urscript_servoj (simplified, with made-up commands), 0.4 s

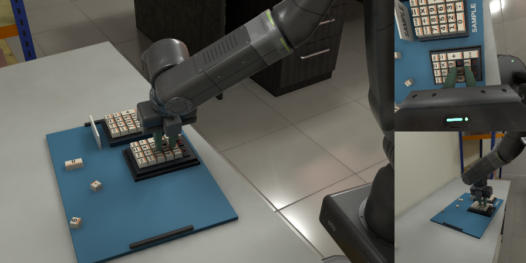R joints 19 33 91 -18 53 80, 486 -274 58, 0 -26 -97, -100 -2 0, 20. Torso joints 329. Base. Camera 697 492 685, -28 -75 -60, -94 35 -1
servoj([0.3391, 0.5678, 1.5888, -0.3112, 0.9176, 1.3955])
rq_move(208)
set_torso([0.329])
set_base([0.000, 0.000, 0.0000])

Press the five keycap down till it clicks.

servoj([0.3484, 0.5640, 1.5748, -0.3060, 0.9330, 1.3789])
rq_move(241)
